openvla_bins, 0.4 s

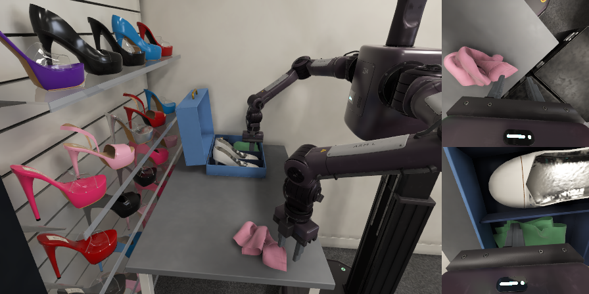R 169 30 1398, -3 91 42, -99 -7 8, 0. L 189 285 700, -4 89 44, 54 39 -74, 46. Base. Camera 629, 2 -91 -42

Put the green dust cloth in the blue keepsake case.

142 126 131 128 108 119 0 128 128 128 128 128 128 106 128 128 128
